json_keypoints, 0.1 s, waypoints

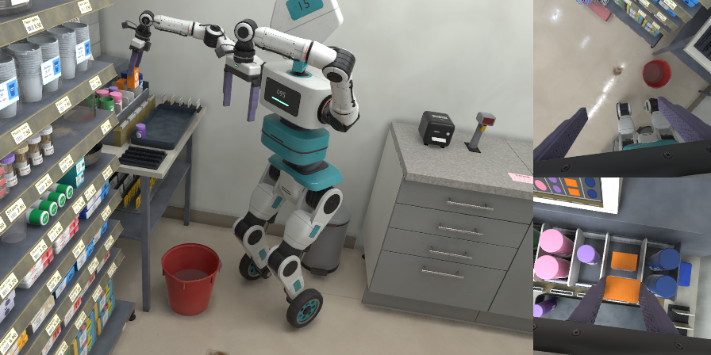R 406 -758 241, 20 -19 -96, -71 -70 -1, 55. L 428 106 381, 0 0 -100, 0 -100 0, 128. Base. Camera 1307 1252 952, -59 -64 -49, -78 62 12
{"right": {"points": [382.9, -735.2, 356.9, 433.2, -731.4, 241.6, 379.6, -784.5, 241.2]}, "left": {"points": [427.8, 106.7, 501.0, 427.9, 32.5, 381.1, 427.7, 180.5, 380.9]}, "base": [0.0, 0.0, 0.000]}

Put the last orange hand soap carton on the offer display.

{"right": {"points": [390.9, -741.3, 336.7, 439.3, -739.7, 221.4, 389.1, -788.8, 221.1]}, "left": {"points": [427.5, 106.7, 500.4, 427.6, 32.5, 380.5, 427.4, 180.5, 380.3]}}
